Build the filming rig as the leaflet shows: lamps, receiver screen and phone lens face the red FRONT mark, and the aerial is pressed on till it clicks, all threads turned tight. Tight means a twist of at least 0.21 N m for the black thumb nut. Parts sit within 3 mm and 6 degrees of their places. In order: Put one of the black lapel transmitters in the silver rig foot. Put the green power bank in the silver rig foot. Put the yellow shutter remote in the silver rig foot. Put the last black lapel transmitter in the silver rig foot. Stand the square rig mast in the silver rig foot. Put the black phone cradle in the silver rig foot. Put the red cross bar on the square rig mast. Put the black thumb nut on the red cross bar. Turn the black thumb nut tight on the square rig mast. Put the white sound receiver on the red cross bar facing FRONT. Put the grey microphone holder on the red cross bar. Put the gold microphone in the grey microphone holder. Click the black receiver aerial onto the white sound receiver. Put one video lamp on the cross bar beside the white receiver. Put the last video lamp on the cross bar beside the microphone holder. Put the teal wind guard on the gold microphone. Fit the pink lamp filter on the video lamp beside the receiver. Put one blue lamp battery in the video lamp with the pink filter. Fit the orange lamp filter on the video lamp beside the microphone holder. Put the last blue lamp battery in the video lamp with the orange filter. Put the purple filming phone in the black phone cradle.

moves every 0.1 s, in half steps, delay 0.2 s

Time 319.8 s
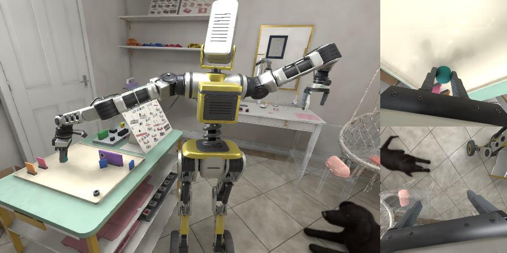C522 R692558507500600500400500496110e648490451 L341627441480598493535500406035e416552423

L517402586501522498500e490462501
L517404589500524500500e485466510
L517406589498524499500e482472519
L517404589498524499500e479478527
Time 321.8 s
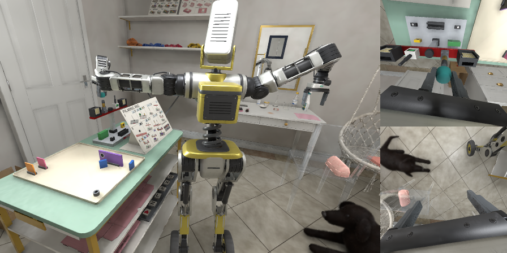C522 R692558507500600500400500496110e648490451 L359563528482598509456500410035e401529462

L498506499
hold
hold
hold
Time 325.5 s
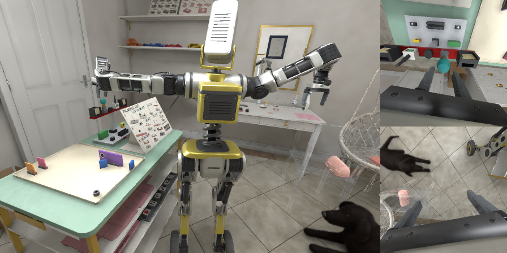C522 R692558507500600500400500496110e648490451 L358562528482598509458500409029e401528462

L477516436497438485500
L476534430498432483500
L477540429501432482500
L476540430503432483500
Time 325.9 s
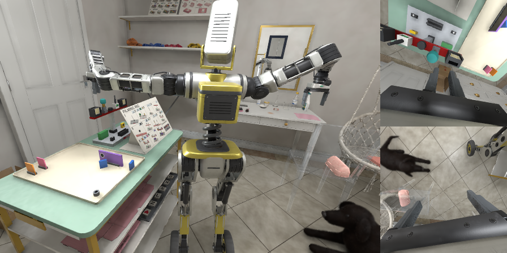C522 R692558507500600500400500496110e648490451 L355558517489599502492501400025e401528461

Re500500500 L477540433505430484500e502510473
L477540433507430483500
L476540435511432485500
L474540434512432488500
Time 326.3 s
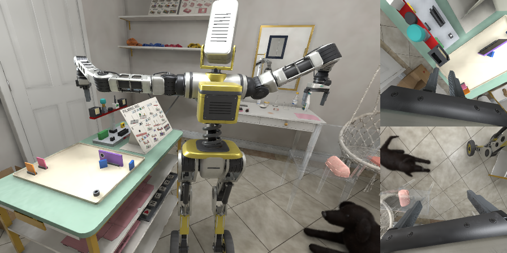C522 R692558507500600500400500496110e648490451 L350567501502600501544500410025e401529455

L473540435513430489500
L471540434515430490500
L470538436517432494500e512522456
L470538436518432497500e514530453
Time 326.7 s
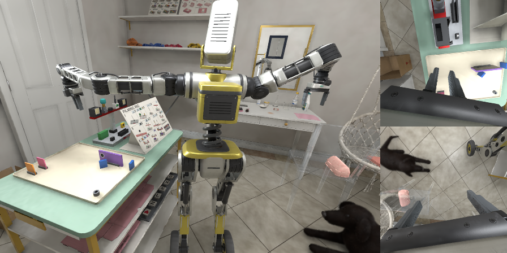C522 R692558507500600500400500496110e648490451 L344576487509599513584500446025e403531447

L468540435517432498500
L467538434516430500500
L467538434517430503500
L465538433518432506500
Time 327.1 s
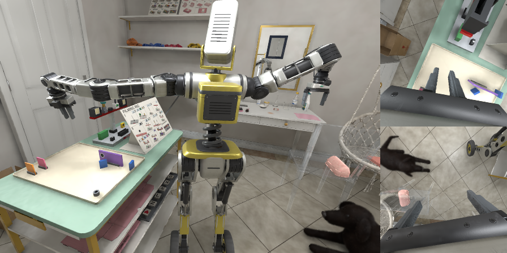C522 R692558507500600500400500496110e648491451 L337584472501596530600500496025e406536437

L463538432517432507500e530538457
L462538431516430509500
L463538429514430513500
L465538426511432513500
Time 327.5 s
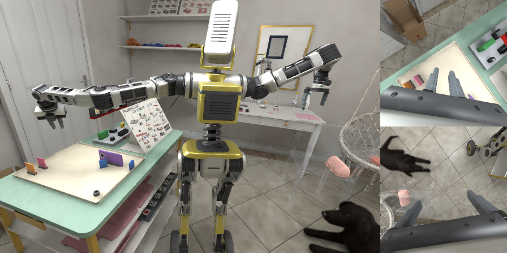C522 R692558507500600500400500496110e648490451 L329593457480591537588500548025e412543427

L466540427511434513500
L469554438508442514500
L477568452505456512500
L488566472501474505500
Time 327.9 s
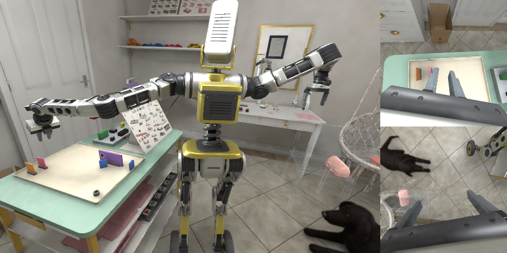C522 R692558507500600500400500496110e648490451 L321602441454584528551500586025e418549419

L494556490499490502500
L497534498499498502500
L500514500
hold
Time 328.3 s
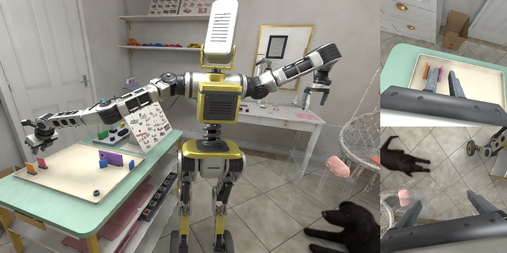C522 R692558507500600500400500496110e648490451 L318616434444581518531500595025e419556422

L500502500
hold
hold
hold
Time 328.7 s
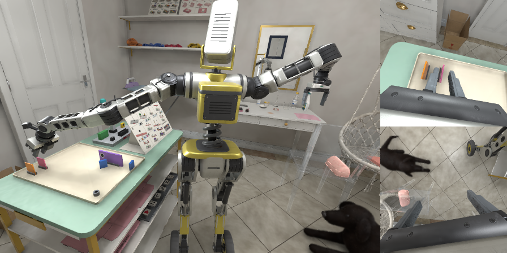C522 R692558507500600500400500496110e648490451 L318618434444581518531500595025e419557423

L500508500
L498518499
L498526499
L500530500
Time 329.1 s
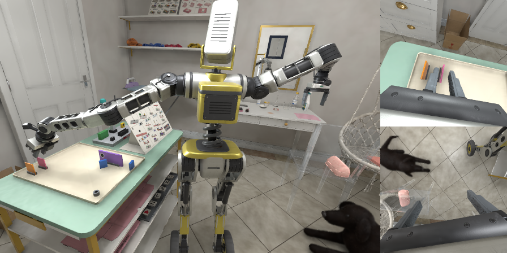C522 R692558507500600500400500496110e648490451 L317619434444581518531500595025e418557423

L501522498
L500510500
L500504500
hold
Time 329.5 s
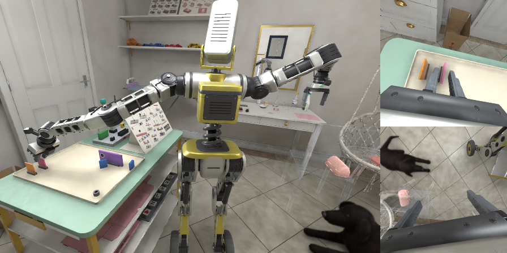C522 R692558507500600500400500496110e648490451 L317625434444581518531500595025e417560426

hold
L500500500500500500476
hold
hold
hold
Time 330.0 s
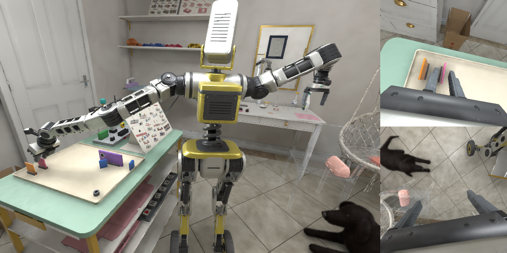C522 R692558507500600500400500496110e648490451 L317625434444581518531500595019e417560427

hold
hold
L500486500
L499468502e506492482
L503444511500504500500e510482471
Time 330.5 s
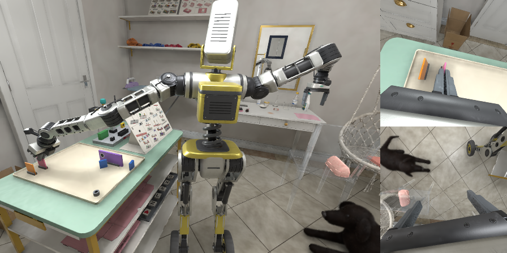C522 R692558507500600500400500496110e648490451 L317625434444581518531500595003e417560427

L505424526500508500500e511468465
L511420560500518500500e506466471
L519426590501526498500e501472482
L522430605501530498500e494472494
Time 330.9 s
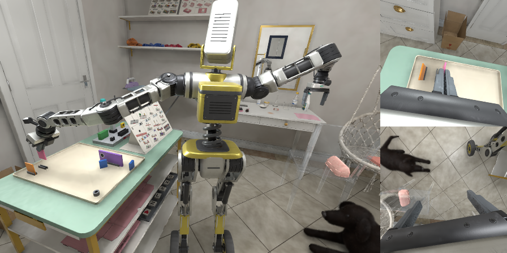C522 R692558507500600500400500496110e648490451 L318611439445581521535500594003e419555421

L523432611500532500500e488476505
L525434612500532500500
L523436611500532500500
L523436611502534501500
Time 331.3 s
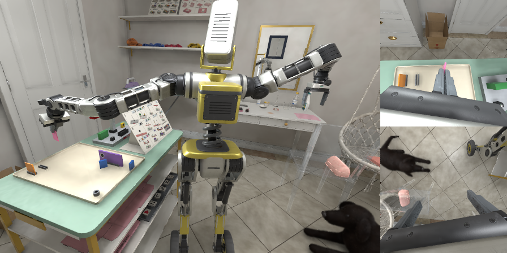C522 R692558507500600500400500496110e648490451 L323595462451581532556500583003e418549419

L524434609503534499500e473482535
L526434610501532498500e469482545
L526434610500532500500e468478551
L524434609500532500500e468474558
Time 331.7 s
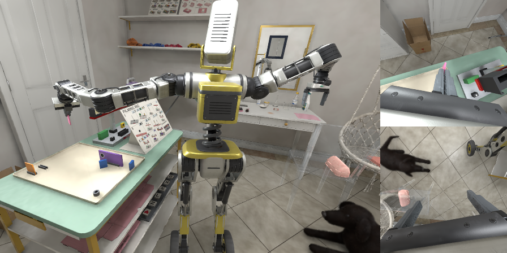C522 R692558507500600500400500496110e648490451 L329581487461581544575500566003e413544424

L524434609500532500500e468472567
L527436608500532500500e473472570
L530438608500532500500e475472578
L536442609502534501500
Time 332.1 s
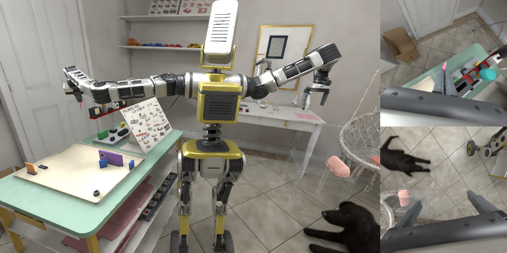C522 R692558507500600500400500496110e648490451 L335566511473581552589500545003e406538437

L543448609502534501500
L553458608500534500500
L563466606500534500500
L570476602500536500500
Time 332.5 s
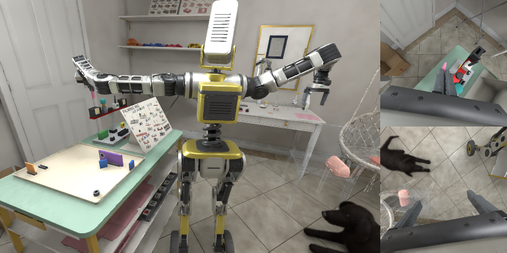C522 R692558507500600500400500496110e648490451 L344553535488581558598500521003e401531455

L577484598500536500500
L583492595500534500500
L586500590500534500500
L575520574503530499500
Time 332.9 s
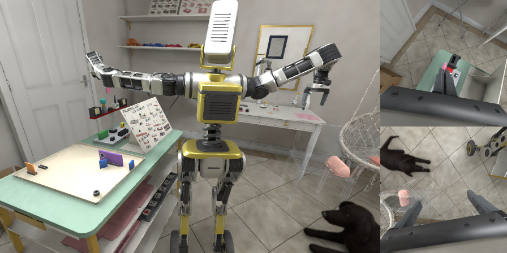C522 R692558507500600500400500496110e648490451 L360549558504581558600500493003e402526471

L555538556501522498500
L532550533500512500500
L514550513500506500500
L503534502
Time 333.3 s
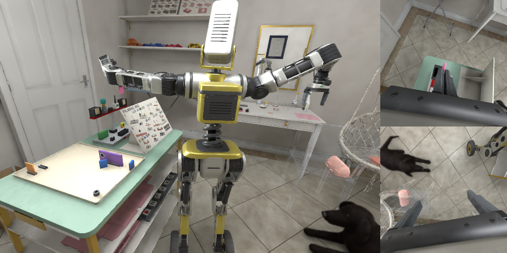C522 R692558507500600500400500496110e648490451 L375554573516581557596500474003e404525482

L500518500
L500510500
L500506500
L498504499
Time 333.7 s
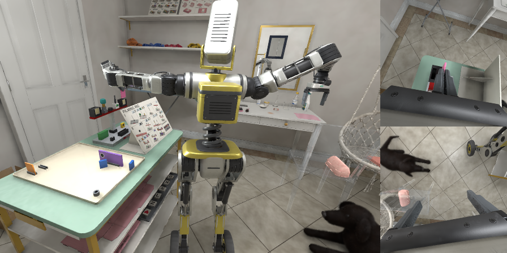C522 R692558507500600500400500496110e648490451 L376561574517581556596500472003e404527482

hold
L500502500
hold
L500500500
hold
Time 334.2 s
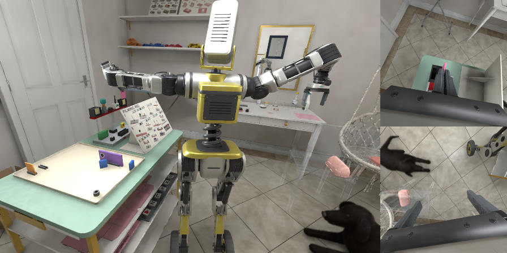C522 R692558507500600500400500496110e648490451 L376562574517581556596500472003e404527481

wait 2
L500502500
L500504500500498500500
L498506499
L497508501
L497510501
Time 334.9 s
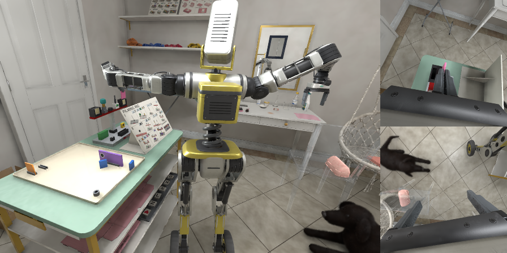C522 R692558507500600500400500496110e648490451 L376563574516581557596500473003e404527481

L500510500
L500510500
L500512500
L500512500e500496496
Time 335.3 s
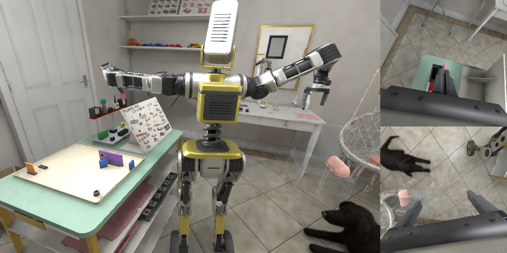C522 R692558507500600500400500496110e648490451 L376565574516581557596500473003e403528481

L500512500
L500512500
L500512500
L500510500
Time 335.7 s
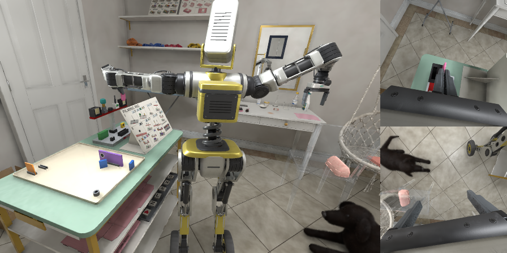C522 R692558507500600500400500496110e648490451 L375568574516581557596500473003e403527481

L501510498
L501510498
L500512500
L499512502
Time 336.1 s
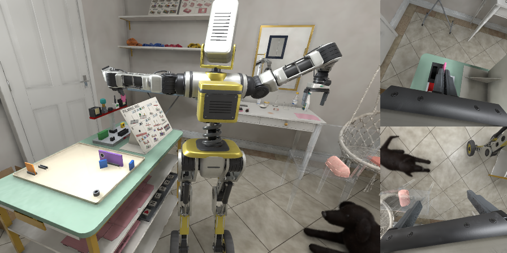C522 R692558507500600500400500496110e648490451 L376570574516581557596500473003e403528481

L500510500
L500510500
L500512500
L500512500
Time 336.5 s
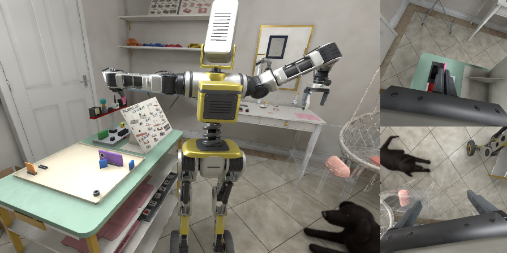C522 R692558507500600500400500496110e648490451 L376572574516581557596500473003e403529481

L500510500
L500510500
L500510500
L500506500
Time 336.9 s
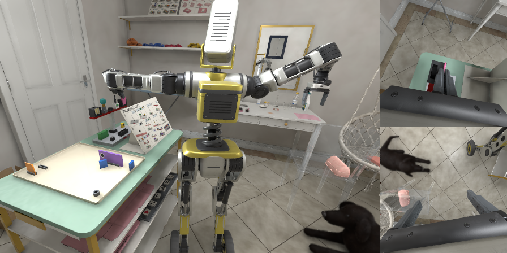C522 R692558507500600500400500496110e648490451 L376575574516581557596500473003e403529481

hold
hold
L500502500500498500511
hold
hold
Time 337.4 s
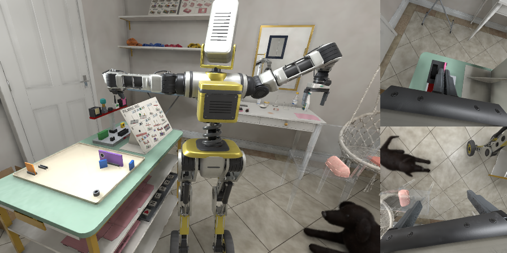C522 R692558507500600500400500496110e648490451 L376576574516581557596500473003e403530481

hold
hold
hold
L500486500
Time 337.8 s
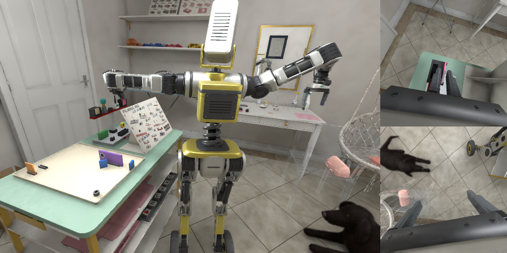C522 R692558507500600500400500496110e648490451 L376576574515581557597500474014e403530480

L501468498500502500500
L508452486500506500500
L515446470500512500500
L530462441500526500500
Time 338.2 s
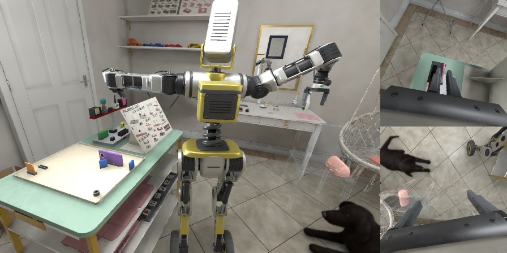C522 R692558507500600500400500496110e648490451 L376571573516581557596500473014e403529480

L543488414500538500500
L550506399498542499500e493512417
L552510399498544499500e500514421
L545510415501538498500e502510437
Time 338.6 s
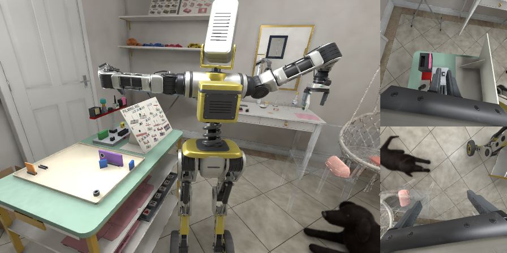C522 R692558507500600500400500496110e648490451 L383565559527581552588501453014e401528469

Re501502498 L533508436501528498500e503508455
L521506461498518499500
L509502484
L503502495
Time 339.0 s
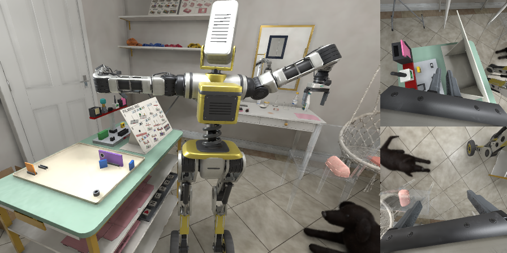C522 R692558507500600500400500496110e648491451 L392567542539581544574501433014e402531454

hold
L500500500500502500500
hold
hold
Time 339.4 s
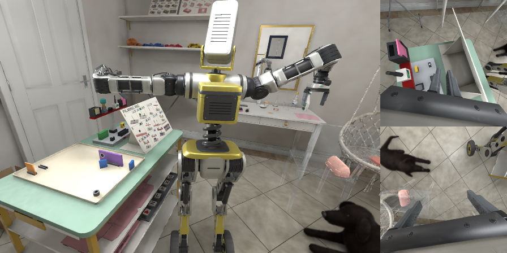C522 R692558507500600500400500496110e648491451 L392567540540581543573500431014e402531452

hold
B500500505
B500500519
R499500502 L498500499 B500500537
L498502496 B500500549
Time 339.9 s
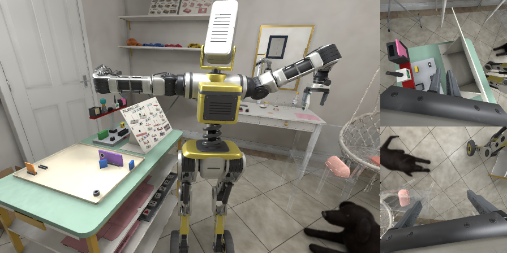C522 R691558508500600500400500495110e648491452 L392567540540581543572500431014e402531452

R499500502 B500500553
R499500502 B500500548
R500500500 B500500534
B500500515
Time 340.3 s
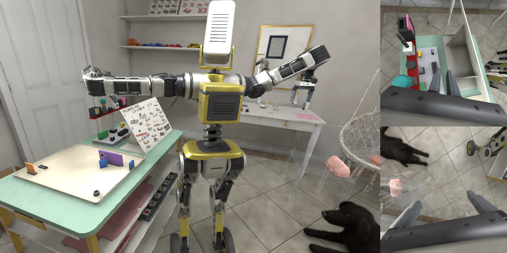C522 R682558530500600500402500482110e647491468 L381567520534581548581500442014e403531434

R502500497 L502498504
hold
L499500502
hold
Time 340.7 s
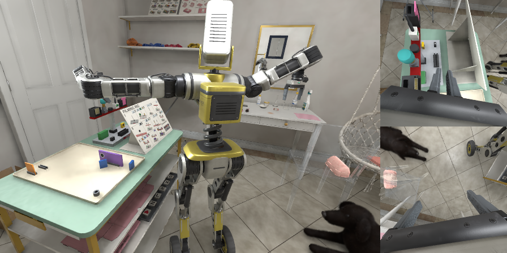C522 R677558539500600499403500475110e646491475 L377567510531581550585500447014e404531426

hold
hold
L501488498500500500540
L503474495500502500540
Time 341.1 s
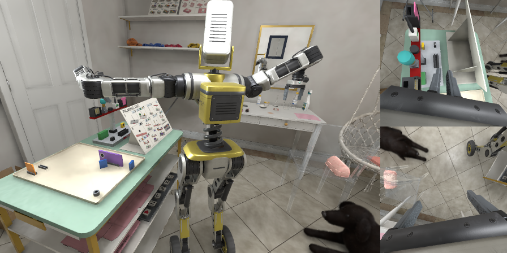C522 R677558538500600500403500475110e646491475 L377567511531581550585500447014e404531427

L515460483500508500537
L527456465500516500500
L547470439500528500500
L561490420500540500500
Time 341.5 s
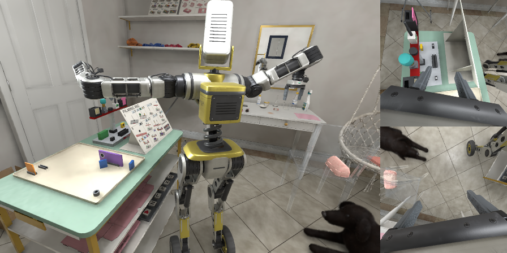C522 R677558539500600500403500475110e646491475 L380561508533581548582500443056e404531426

L568506408500544500500e528514444
L572516405498546499500e531516444
L572528405499546497500e535514444
L569542406499544497500e542502441
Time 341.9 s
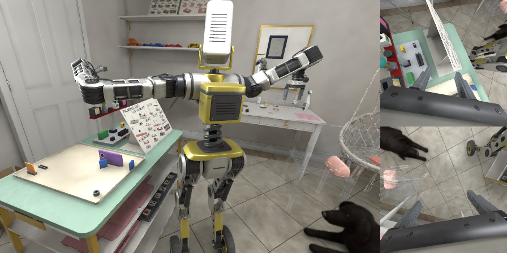C522 R677558539500600500403500475110e646491475 L393559490545581537562501422056e409533415

L566556411500542500500e546486441
L561568415498540499500e545474447
L555580421498538499500
L551588425498534499500
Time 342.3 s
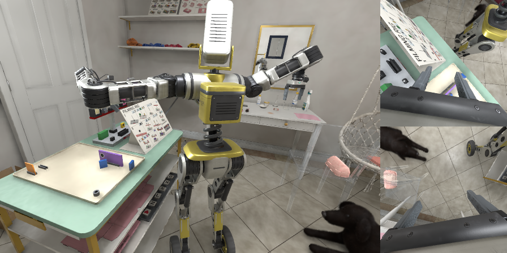C522 R677558538500600500403500475110e646491475 L408569470555581520534501406056e418533402

L548592431500532500500
Re500500500 L547594432500532500500e530508476
Re500500500 L546594434500530500500e526510480
L542594436500528500500e519506488
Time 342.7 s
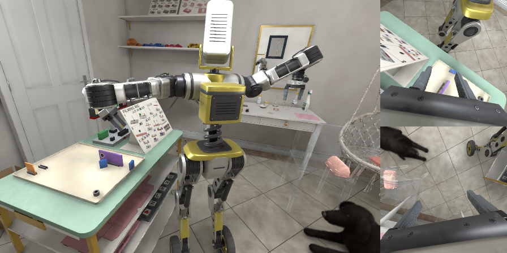C522 R677558538500600500403500475110e646491475 L419589453558581505508500400056e427531393

Re502502501 L532596449500524500500e505510496
L523592465499516502500e494516506
L513578482499508502500e486518512
L504558493499504502500e486518512
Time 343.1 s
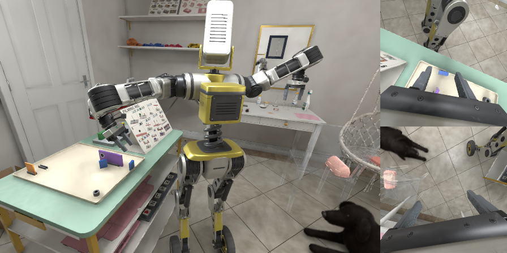C522 R677558539500600500403500475110e646491475 L428611441559581494488501401056e431534390

L498532499
L500514500
L500504500
hold
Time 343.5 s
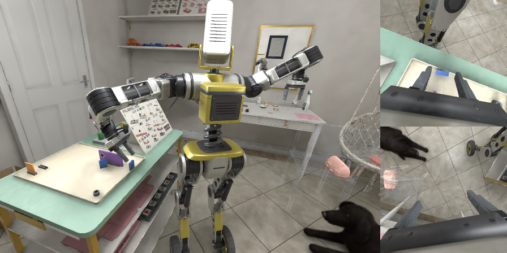C522 R677558539500600500403500475110e646491475 L429622439558581491485500401056e428537393

hold
L500500500
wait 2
L502508501
L503518499501498498500
L502528501
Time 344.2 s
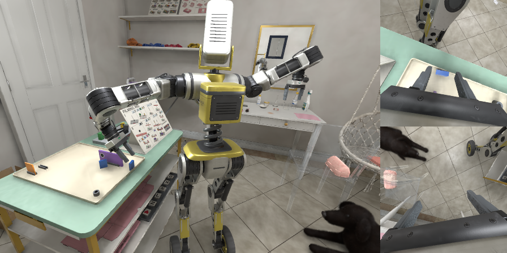C522 R677558539500600500403500475110e646491475 L429622439558581491485500401056e428537393

L500532500500500500500
L500522500
L500510500
hold
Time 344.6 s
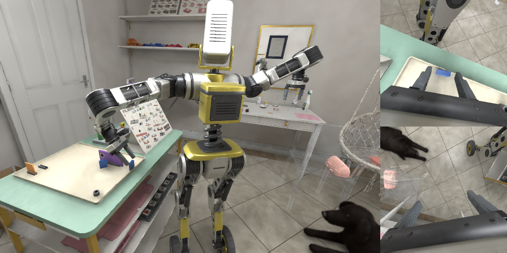C522 R677558539500600500403500475110e646491475 L429628439558581492486500401056e426539395

L500500500
L500500500500500500460
L500500500500500500460
L500500500500500500462
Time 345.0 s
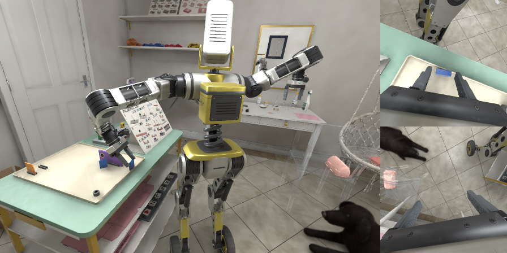C522 R677558539500600500403500475110e646491475 L429629439558581492486500401056e426539395

hold
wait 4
L500486500
L498468503500498500500e511492490
L497442512500492500500e520486482
